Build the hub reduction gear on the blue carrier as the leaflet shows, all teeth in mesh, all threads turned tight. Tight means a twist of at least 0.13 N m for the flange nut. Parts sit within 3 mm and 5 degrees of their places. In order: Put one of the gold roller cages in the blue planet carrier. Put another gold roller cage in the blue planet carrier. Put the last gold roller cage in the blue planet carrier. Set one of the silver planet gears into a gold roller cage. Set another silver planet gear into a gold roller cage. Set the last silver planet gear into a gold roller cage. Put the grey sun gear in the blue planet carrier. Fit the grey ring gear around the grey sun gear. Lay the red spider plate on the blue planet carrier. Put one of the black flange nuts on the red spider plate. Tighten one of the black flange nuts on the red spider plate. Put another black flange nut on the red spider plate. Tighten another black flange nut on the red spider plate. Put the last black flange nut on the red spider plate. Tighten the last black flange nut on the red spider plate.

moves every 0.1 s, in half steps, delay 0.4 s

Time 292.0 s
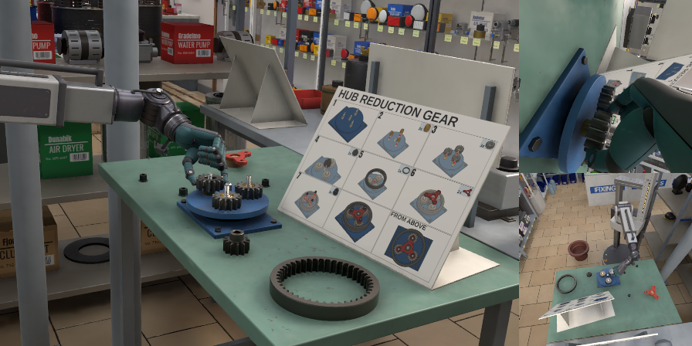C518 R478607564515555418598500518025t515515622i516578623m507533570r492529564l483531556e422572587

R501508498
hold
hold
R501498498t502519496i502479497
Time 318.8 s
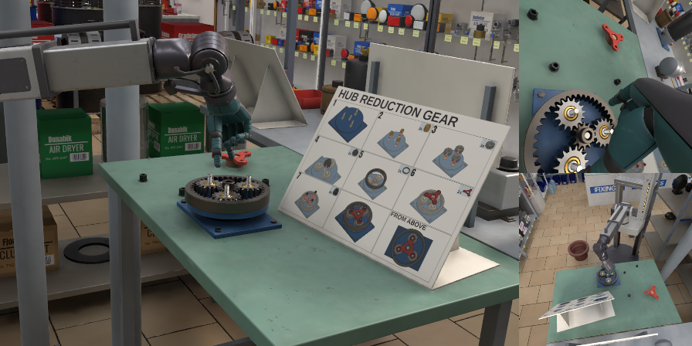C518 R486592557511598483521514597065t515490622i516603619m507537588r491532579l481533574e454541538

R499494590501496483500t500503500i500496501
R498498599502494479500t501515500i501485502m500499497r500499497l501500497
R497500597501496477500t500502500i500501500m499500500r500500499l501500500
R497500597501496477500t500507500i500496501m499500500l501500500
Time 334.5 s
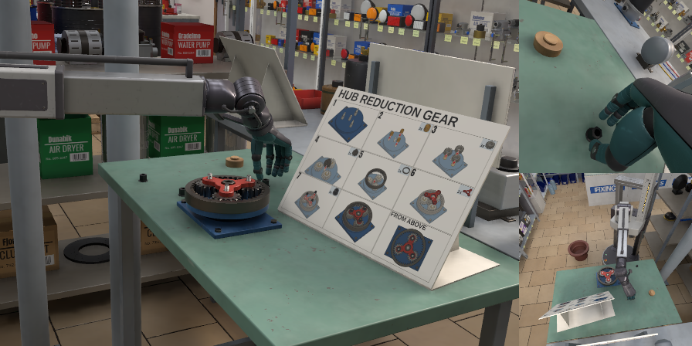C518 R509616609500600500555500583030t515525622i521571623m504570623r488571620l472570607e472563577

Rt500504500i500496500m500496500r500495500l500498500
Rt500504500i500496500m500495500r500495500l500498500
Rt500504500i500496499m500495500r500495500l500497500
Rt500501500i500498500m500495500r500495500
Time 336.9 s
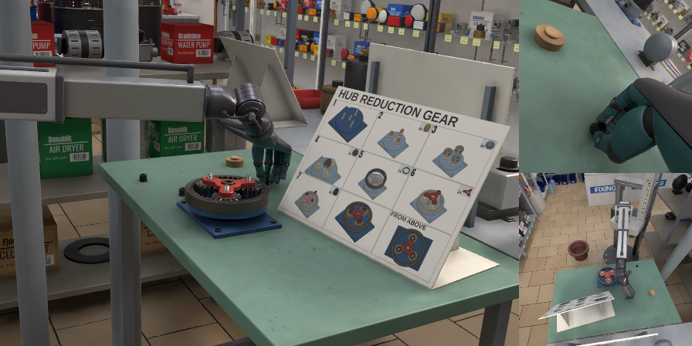C518 R509618609500600500555500583007t515537621i522563623m504556622r488554620l472556607e473566577

R495418468500514500500
R489428447500516500500
R484444425500516500500
R483468413500516500500
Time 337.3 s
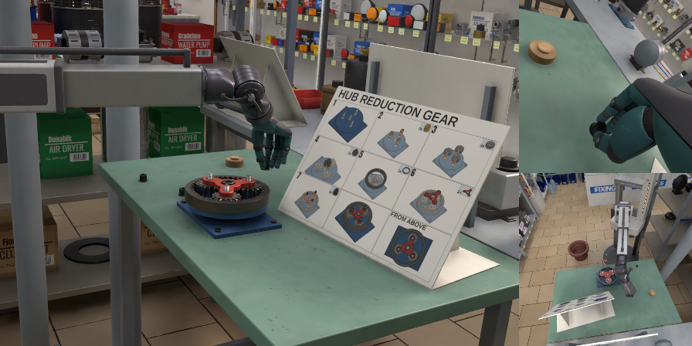C518 R508607608500600500558500581007t515537621i522563623m504556622r488554620l472556607e471558577

R481488406500516500500
R480498404501516502500t503514495m500496499
R481500406501514502500
R483504415498512501500
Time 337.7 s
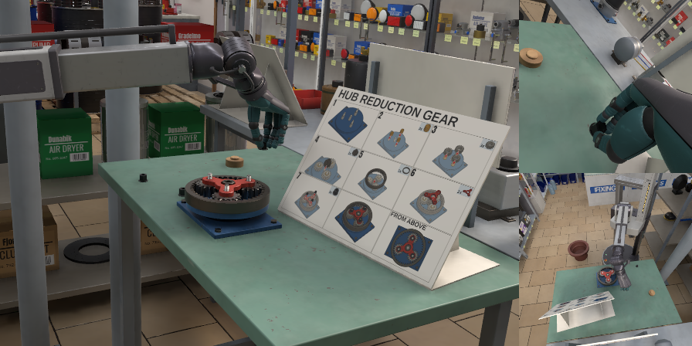C518 R506592595501600500568499574007t515537621i522563623m504556622r488554620l472556607e466545569

R485506427498512501500
R488508437500510500500
R491512448500506500500
R494518466498504501500
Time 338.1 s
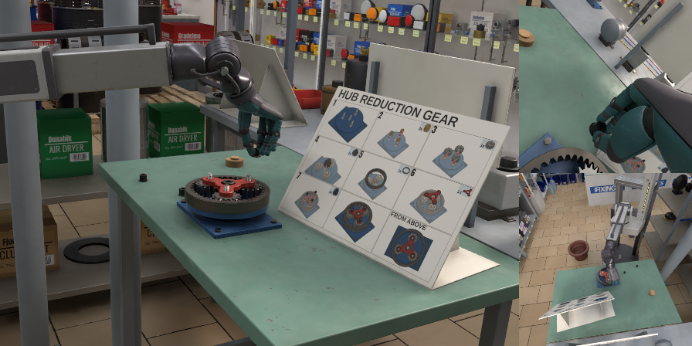C518 R501592575500600501576499565007t516537622i522563623m504555622r488554620l472556607e459544552

R497518482
R500512492500502500500
hold
hold
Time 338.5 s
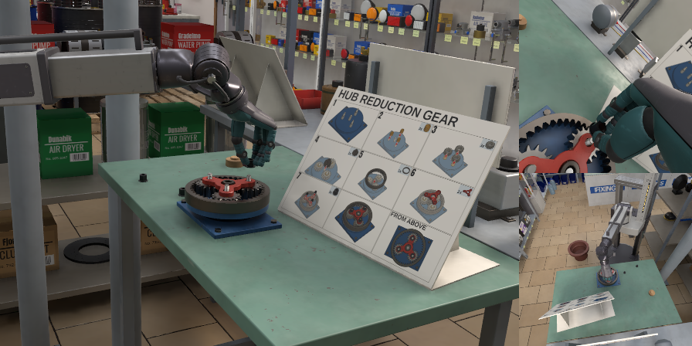C518 R499594562500600501580499560007t516537622i522563623m504555622r488554620l472556607e454545542

hold
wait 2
R499502496503500497500
R498504494505500494500
R500506494
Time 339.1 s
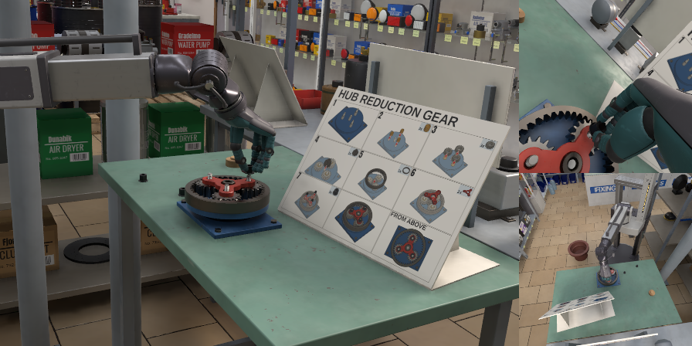C518 R499596561500600500580499559007t516537622i522563623m504555622r488554620l472556607e453548541

R501508496502500499500
R501510498
R499510498
R499506498
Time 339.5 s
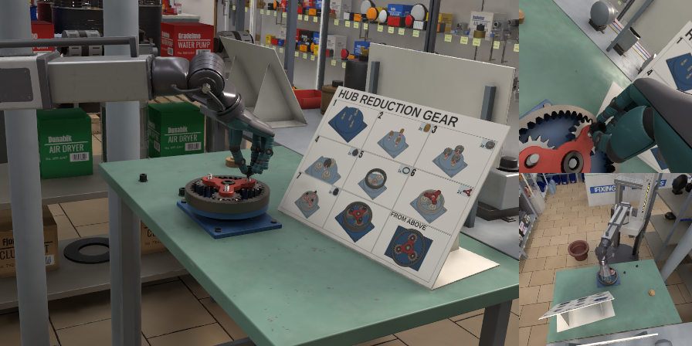C518 R498597561502600502580497559007t516537622i522563623m504555622r488554620l472556607e452549540

hold
R499500498
hold
hold
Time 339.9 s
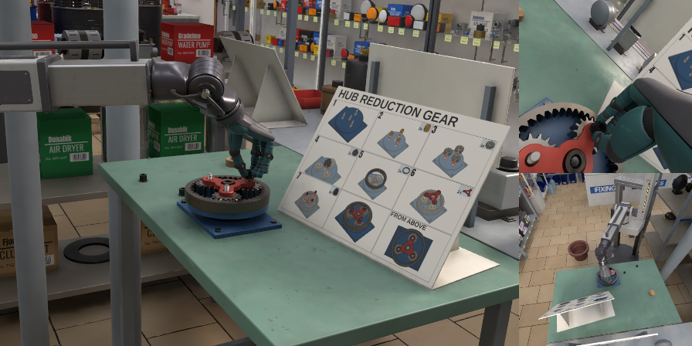C518 R498599560503600503580496559007t516537622i522563623m504555622r488554620l472556607e452551539

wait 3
R500500500t502508497i499493498m500498499
Rt500501500i500499500m500499500
Rt500499500i500501500m500501500r500501500l500501500
hold
Rt500499500i500501500m500501500r500502500l500502500
Ri500501500m500501500r500502500l500502500
Rt501496500i500504500m500505500r500505500l500505500
Rt500492500i500506500m500509500r500509500l500507500
Rt500494500i500504500m500510500r500510500l501509500
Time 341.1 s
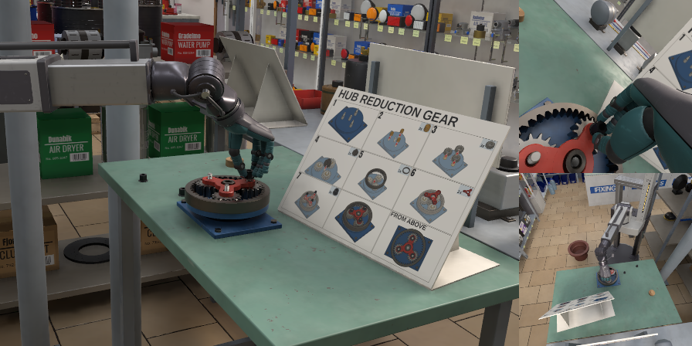C518 R498599561503600503580496559010t515535622i522565623m504557623r488555620l472557607e452551539

Ri500501500m500506500l501507500
Ri499499500m500502500r500504500
Ri499498500l500502500
R500500500498500501500i500497500
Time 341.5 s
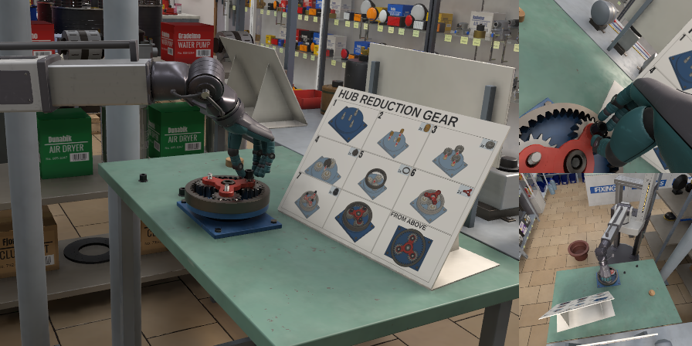C518 R498599561503600503580496559022t515529622i522570623m504564623r488562620l472563607e452551539

R498500509495498504500i500498500
R493500519495498506500
R486500529
R475500528
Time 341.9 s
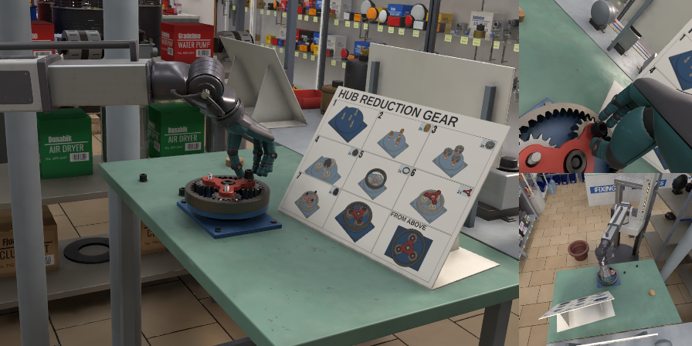C518 R498599561503600503580496559025t515528622i521569623m504567623r488568620l473569607e452551539

R463500521
R473498500
R504498465
R532500440
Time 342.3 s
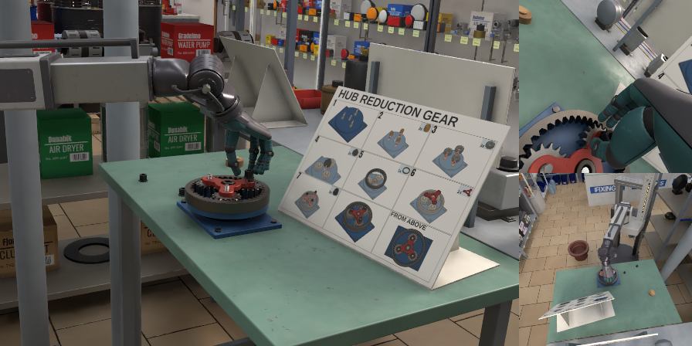C518 R496599566500600500580500560024t515528622i521567623m504567623r488568620l473569607e452550544

R545500433r500494499
R544500450m499494499
R535500490i499494499m500496499r500499500
R510500533
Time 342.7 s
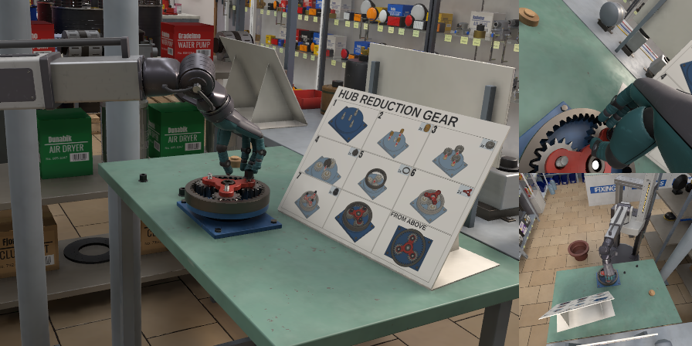C518 R493599564500600500580500560025t515528622i521567623m504569623r488573621l473569607e447550544

R474500562i500499500
R450500558
R449502532t500501500
R470502496
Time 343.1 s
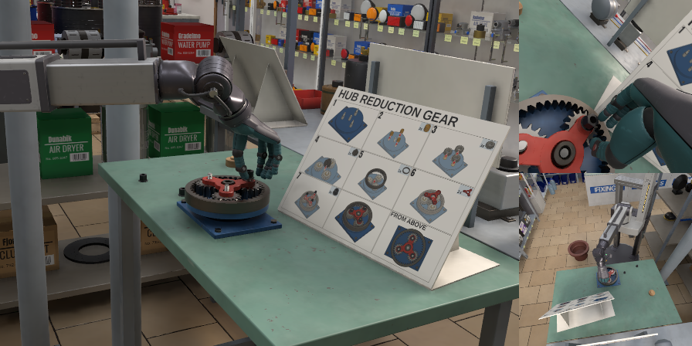C518 R501599558500600500580500560024t515528622i521567623m504567623r488567620l473569607e456550537

R505500461
R532500438
R546500430r499494498
R545500447
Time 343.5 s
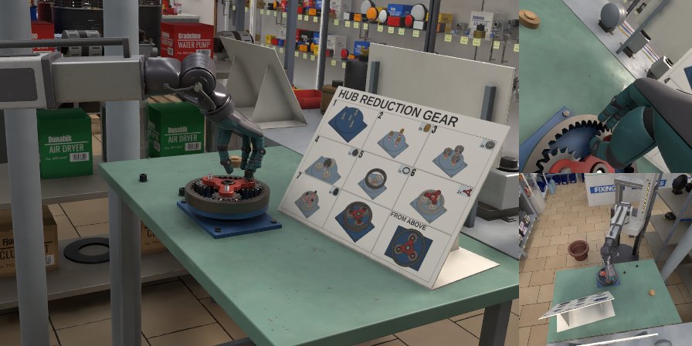C518 R492599568500600500580500560024t515528622i521567623m504567623r488567620l473569607e447550546

R535500490r500499500
R508500535i499495499r500501500
R474500562i500499500
R452500558
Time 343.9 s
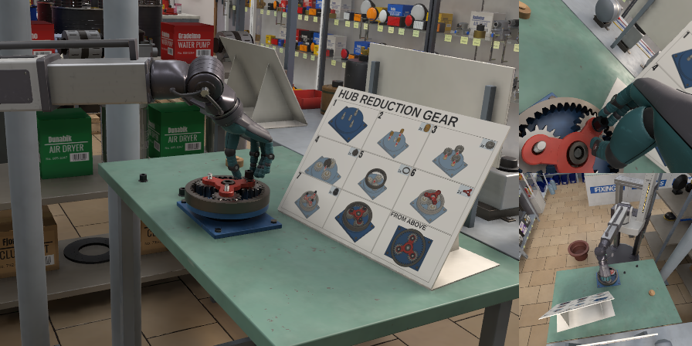C518 R498599558500600500580500561027t515528622i522573624m504569623r487567619l473569607e452550538

R451500531
R468500499
R505500461
R532500438r500499500
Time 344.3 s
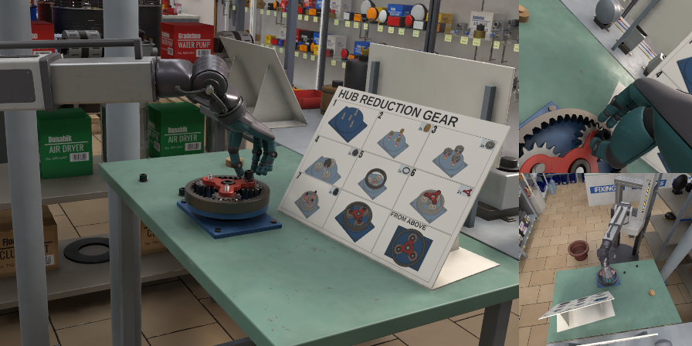C518 R498599564500600500580500560024t515528622i521566623m504567623r487567619l473569607e453550543

R546502430
R543502448r500496500
R535500490r500499500
R510500533i499495499
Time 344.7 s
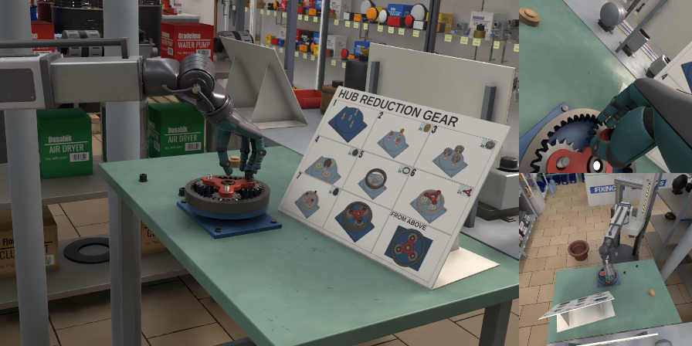C518 R493599564500600500580500560024t515528622i521567623m504568623r488573620l473569607e447550544

R474500562
R453500560i500500499
R451500531i500501500
R470500496
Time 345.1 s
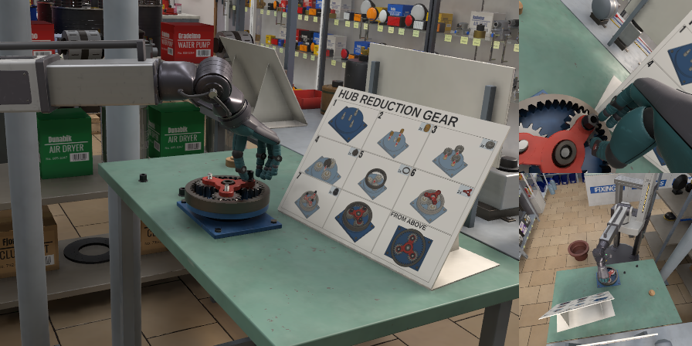C518 R501599558500600500580500560024t515528622i521567623m504567623r487567619l473569607e456550537

R503500462
R532500438
R546502430
R545502447r500496499
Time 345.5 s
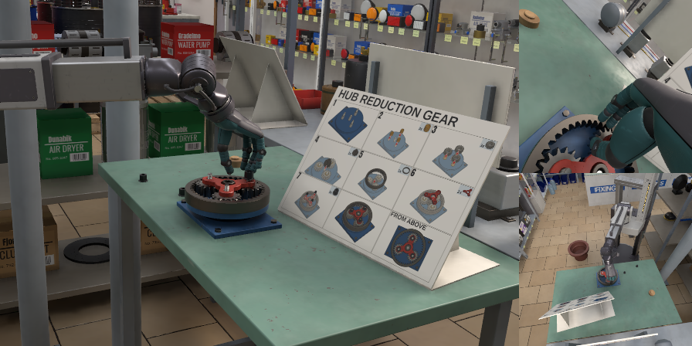C518 R492600568500600500580500560024t515528622i521567623m504567623r487567619l473569607e448550546

R535500490r500499500
R510500535i500495500
R474500562i500499500
R450500558
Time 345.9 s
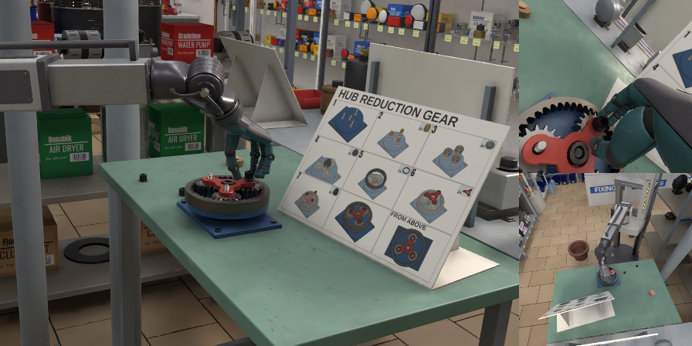C518 R498600558500600500580500561028t515528622i522573623m504569623r487568619l473569607e452550538

R449500532
R470500496
R505500461
R534500438
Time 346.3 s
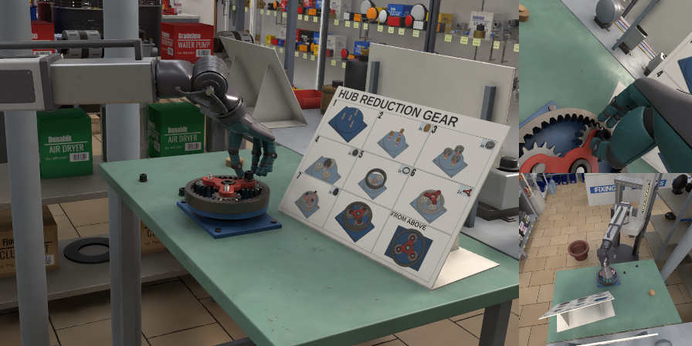C518 R497600566500600500580500560024t515528622i521567623m504567623r487567619l473569607e453550543

R546502430
R545502447
R533500490i499494499
R510500533
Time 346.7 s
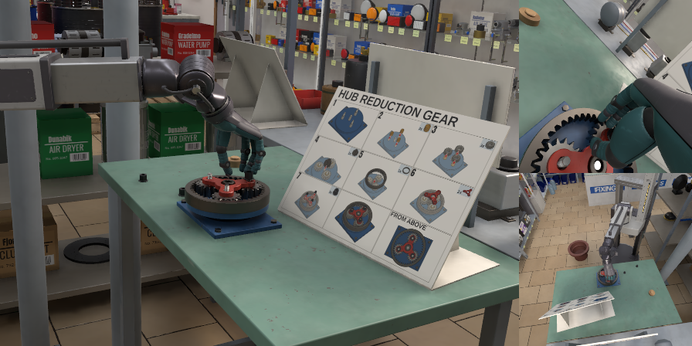C518 R493600564500600500580500560024t515528622i521567623m504568623r488573620l473569607e447550544

R474500562
R453500560
R451500531
R470500496
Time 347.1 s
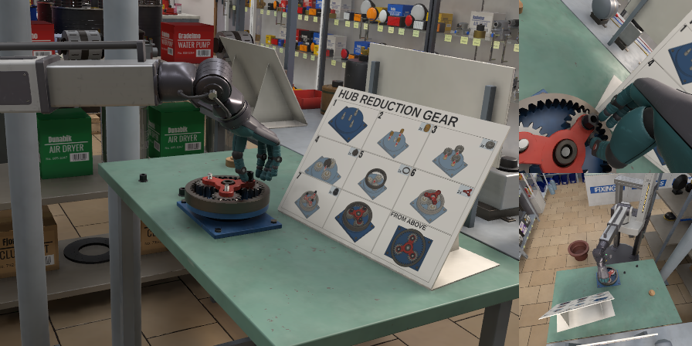C518 R501600558500600500580500560024t515528622i521567623m504567623r487567619l473569607e456550537

R505500461
R532500438r500499500
R546502430
R544502450r500497499
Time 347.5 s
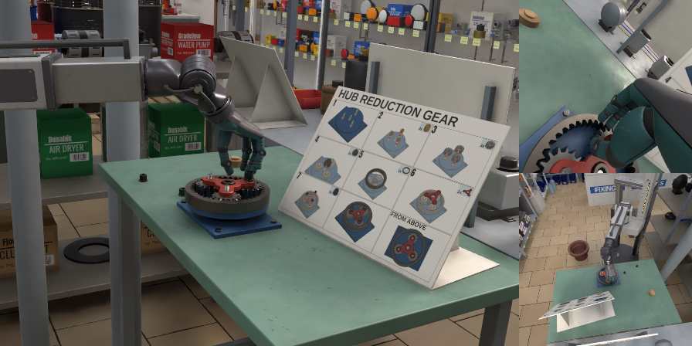C518 R492600568500600500580500560023t515528622i521566623m504567623r487567619l473569607e447551546

R535500490
R510500533i499495500
R474500562i500499500
R452500558
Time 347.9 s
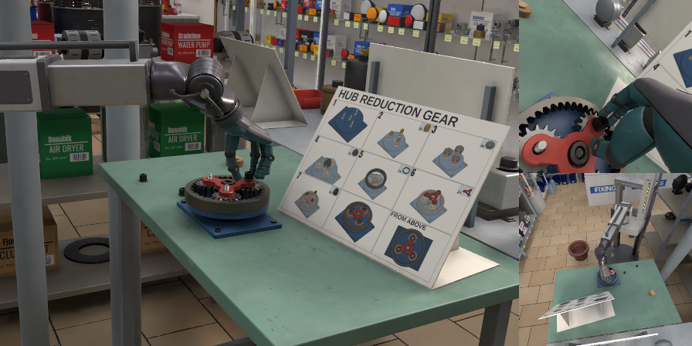C518 R498600558500600501580500561027t515528622i522573623m504569623r488568620l473569607e452551538

R449500532
R470500496
R505500461
R532500438
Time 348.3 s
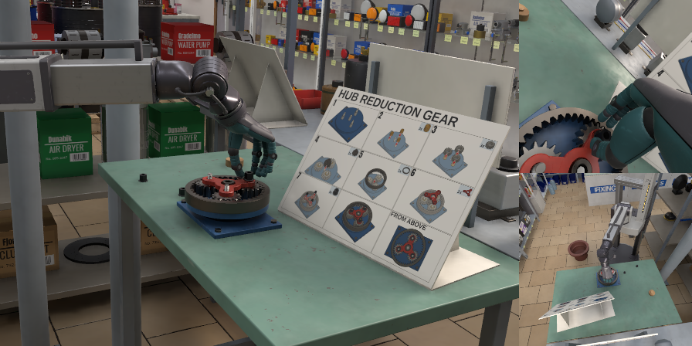C518 R497600566500600500580500560023t515528622i521566623m504567623r488567619l473569607e453551543

R546502430
R545502447
R535500490
R516500525i499495500
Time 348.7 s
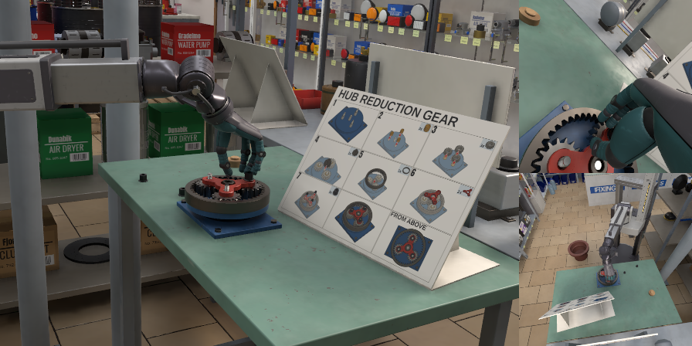C518 R493600564500600500580500560024t515528622i521567623m504568623r488573620l473569607e447551544

R494500535
R485500525i499500500
R490500509
Ri500501500
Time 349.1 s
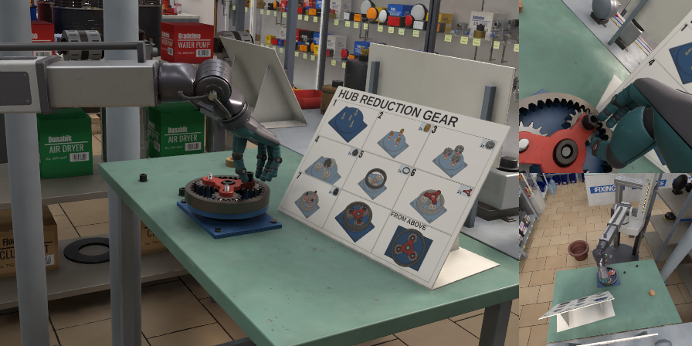C518 R501600558500600500580500560024t515528622i521567623m504567623r488567619l473569607e456551537

R501500498
hold
hold
R487500519
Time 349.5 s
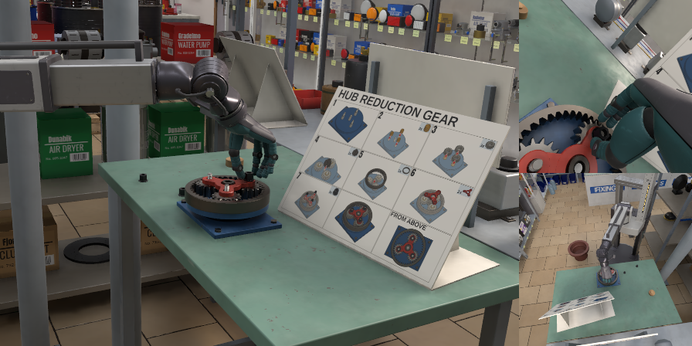C518 R499600563500600500580500560024t515528622i520567623m504567623r488567619l473569607e454551542

R473500535
R462500528
R462500507
R490500472
R523500445
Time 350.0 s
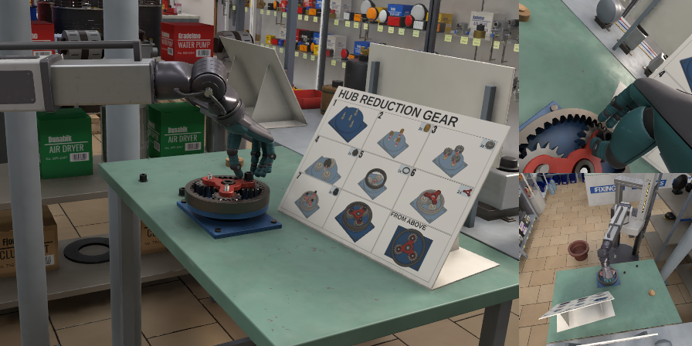C518 R497601566500600500580500560024t515528622i521567623m504567623r488567619l473569607e453551543

R542500431
R546500436r500494499
R538500474m499493498r500499500
R523500516i499493499m500498500
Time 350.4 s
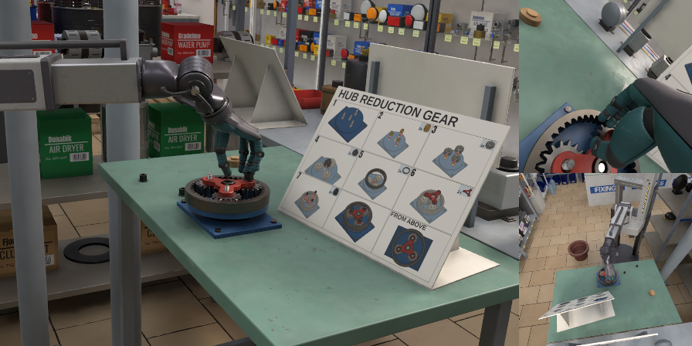C518 R492600565500600500580500560024t515528622i521567623m504567623r488573620l473569607e446551545

R489500553
R458500564m500501500
R448500544
R458500512i500501500
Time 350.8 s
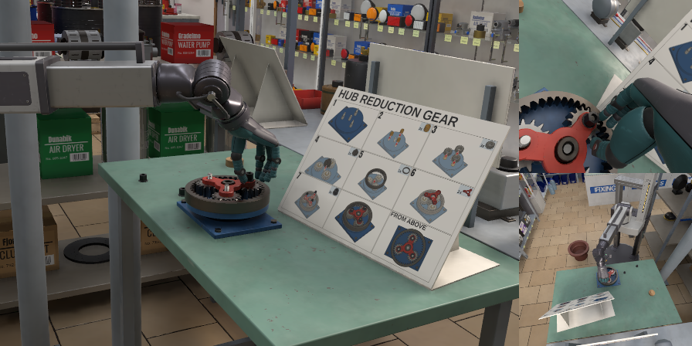C518 R501600557500600501580500560024t515528622i521568623m504567623r488567619l473569607e455551536

R490500474
R523500445
R543502433
R548502436r500493499
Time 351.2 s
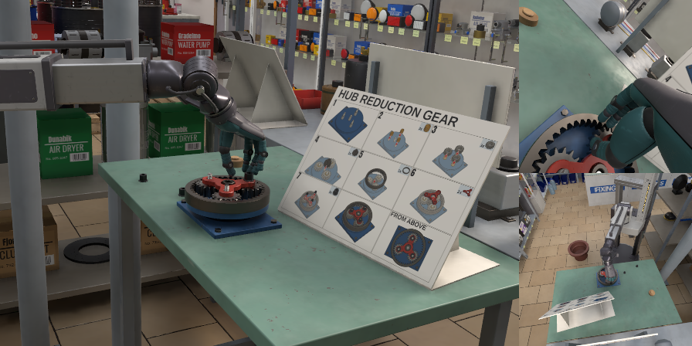C518 R492601568500600500580500560024t515528622i521566623m504567623r488567619l473569607e448551546

R540500474m500493499r500498500
R525500514i499493500m500498500
R503500530i500498500r500501500
R486500523
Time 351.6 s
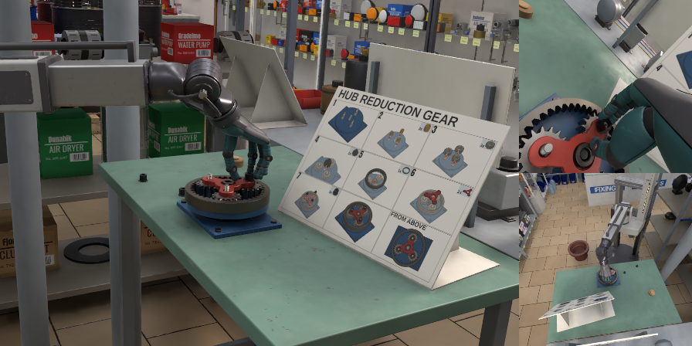C518 R497601559500600501580500561028t515528622i522573623m504570623r488568619l473569607e451551539

R484498511
hold
hold
hold
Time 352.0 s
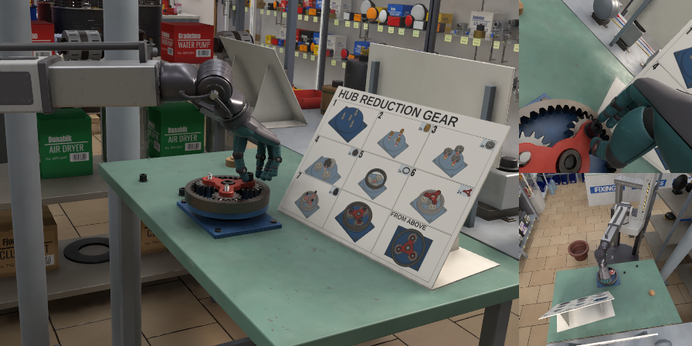C518 R500601561500600500580500560023t515528622i521567623m504567623r488567619l473569607e456551540

R499500498500498500500t500504500i500493499m500496500r500497500l500496500
R499500498500496500500t500505500i500492499m500495500r500495500l500494500
R501500496500496500500t500505500i500493499m500495500r500495500l500494500
R501502496t499500500i500495499m500495500r500495500
R501502496i500501500m500495500r500495500l500497500
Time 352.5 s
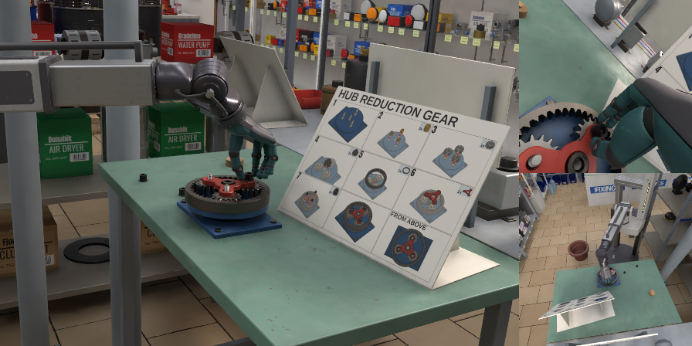C518 R499601562500600500580500560023t515528622i521566623m504567623r488568619l473569607e454551541

Rt500500499m500495500r500495500l500497500
R501500496500502500500m500494500r500495500l500497500
Rt501509497i500496499m500498498r500496500l500495500
Rt502522492i499488497m500495497r500497500
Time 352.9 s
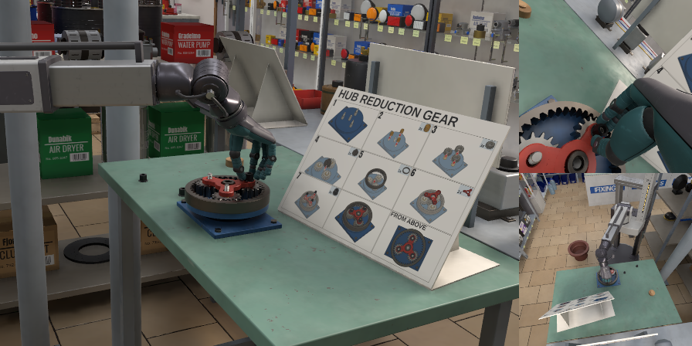C518 R499601562500600500579500562014t515531622i521560622m504560623r488561619l473563608e454551541

Rt503526490i499485496m501493496
Rt503524490
Ri499485496m501492497r500499500l500499500
R502498499500502500500t503524490
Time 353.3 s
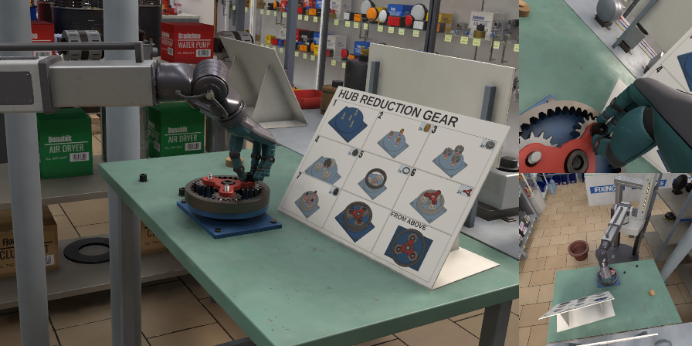C518 R499601561500600500579500561012t515532621i521561622m504558623r488555619l472558608e454551541

R500500500500506500500
R499500498500512500500
R501500498500520500500t504526488i499485495m500492496
R501500498502524499500t505528487i499484495m500491496
R501498498502526499500t505524489i499486496m500492496
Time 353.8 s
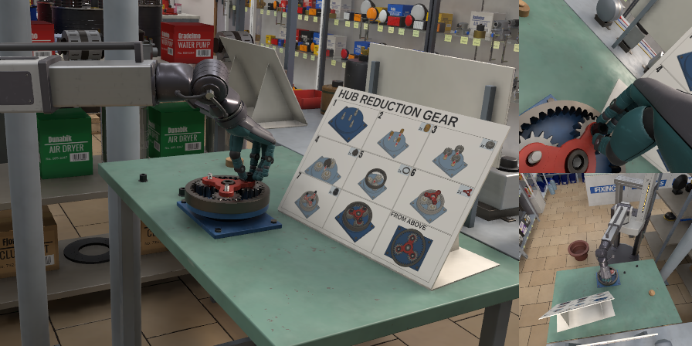C518 R499601561500600500579500561010t515534622i521560622m504557623r488554619l472556607e454551541

R502498499500526500500t505527487i499484495
R502500499500526500500t505529485i498481493m501493496
R501498498500526500500t506533482i498480493m502492496
R503498497499526498500t507532483
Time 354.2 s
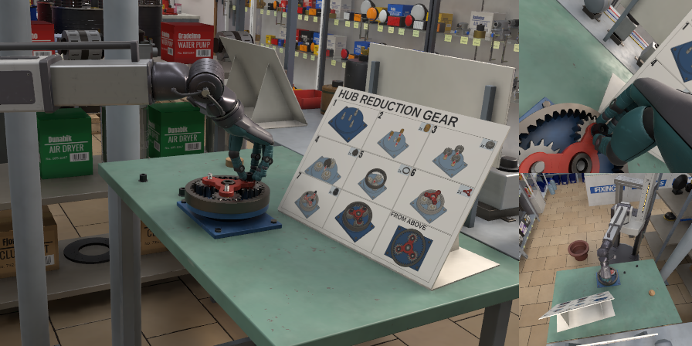C518 R498601561500600500587500550009t514534622i521560622m503557623r488554619l472556607e451551543

R503498497499528498500
R503498495500528500500
R503498495500526500500t508529485i500482494
R501498498500526500500t508525488i500484495m500493497
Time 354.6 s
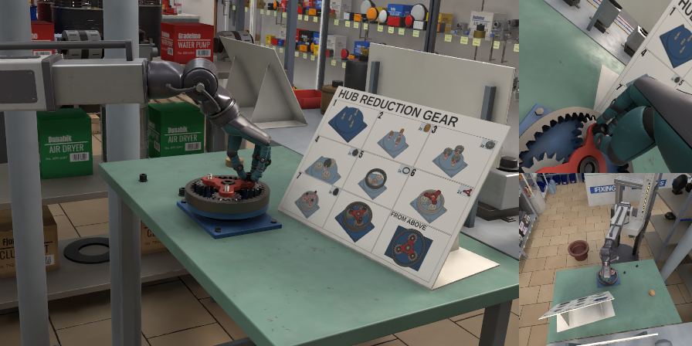C518 R498601562500600500595500532008t513535621i520560622m503557623r488554619l472556607e448551547

R502500499500526500500t508529486i500482494
R502500499500526500500t508531483i498480493
R502498499500526500500t509533482i498479493
R502498499500526500500
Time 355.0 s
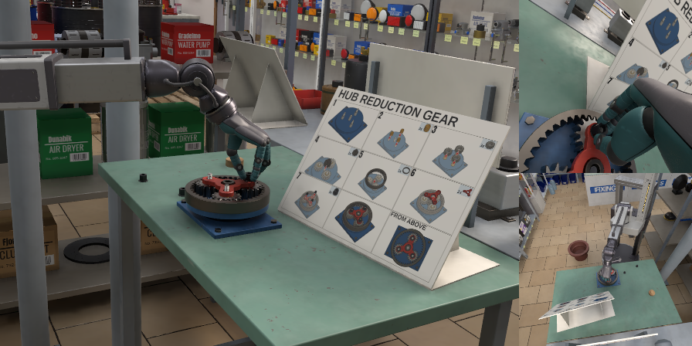C518 R499601561500600500599500512007t513535621i520560622m505555622r488554619l472556607e446551551

R502498499500526500500
R502498501500526500500t511533482
R502498501500526500500
R502498499500526500500t513533481
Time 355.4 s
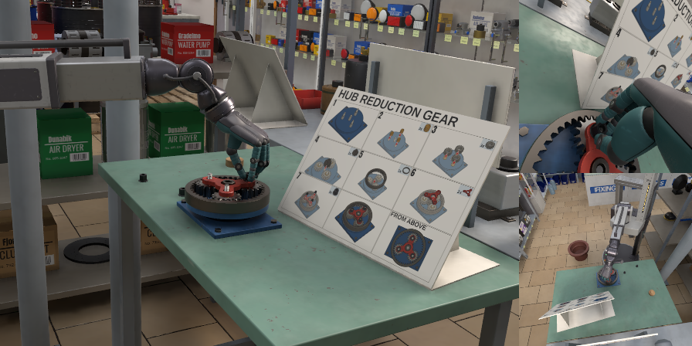C518 R499601561500600500600500492006t512535621i523559622m504554622r488554619l472556607e446551556

R502498499500526500500
R502498499500526500500t515533481m501494497
R502498501500524500500
R502498501500524500500
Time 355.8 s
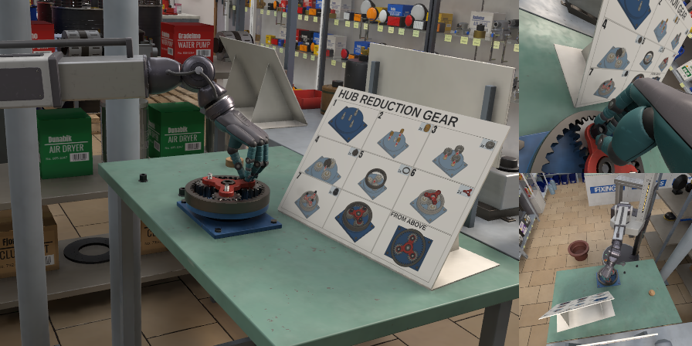C518 R499601561500600500597500474005t511536621i524557622m504555622r488554619l472556607e446552561

R502498501501526502500t518532481i495481492m500494497
R504496501501528502500
R504496499500526500500
R504496501500526500500t520532481i494480492m500497499
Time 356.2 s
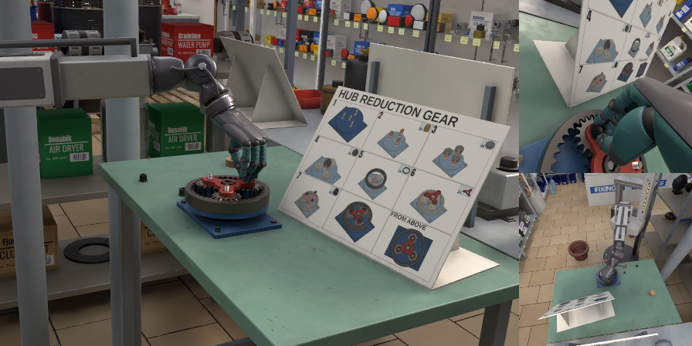C518 R498601561501600500589499454004t509537620i525557622m504555622r488554619l472556607e447552565

R504496501500524500500t520532480i494479491
R506496500500516500500
hold
hold
